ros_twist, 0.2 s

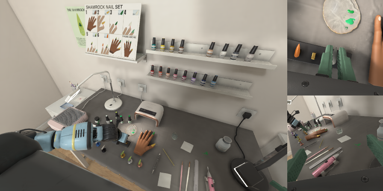R 345 -383 162, 57 82 -7, 82 -57 -9, 110. L 442 274 45, 46 -4 -89, -6 -100 2, 10. Base. Head 19 38. Camera 113 28 692, 75 26 -61, 32 -95 0

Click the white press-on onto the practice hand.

right_twist: {linear: {x: 0.000, y: 0.000, z: 0.000}, angular: {x: 0.00, y: 0.00, z: 0.00}}
right_gripper: {position: 0.110}
left_twist: {linear: {x: 0.098, y: -0.137, z: 0.049}, angular: {x: 0.00, y: 0.00, z: -0.04}}
left_gripper: {position: 0.008}
cmd_vel: {linear: {x: 0.000, y: 0.000}, angular: {z: 0.00}}
head: {pan: 0.00, tilt: 0.00}
